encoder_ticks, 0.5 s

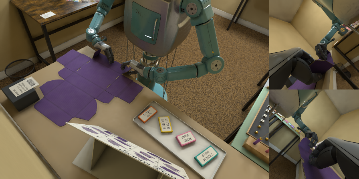R joints 1 38 -28 105 113 -47 -92, 324 -78 19, 12 65 -75, 14 74 66, 0, tips 15 42 124, 21 54 126, 4 51 126. L joints 4 42 -38 111 113 -31 -88, 324 50 31, 18 -64 -74, -21 71 -67, 22, tips 15 -28 124, 21 -65 125, 4 -65 125. Torso joints 313. Base. Camera 924 574 790, -52 -39 -76, -66 74 8
2061,2480,1727,3247,3328,1514,1006,0,15,42,124,21,54,126,4,51,126,2090,2520,1618,3311,3330,1692,1043,22,15,-28,124,21,-65,125,4,-65,125,313,0,0,2048

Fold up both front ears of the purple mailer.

2062,2474,1728,3237,3332,1509,997,0,18,66,113,19,36,117,5,42,121,2087,2521,1618,3314,3328,1697,1044,22,15,-28,124,21,-65,125,4,-65,125,313,0,0,2048
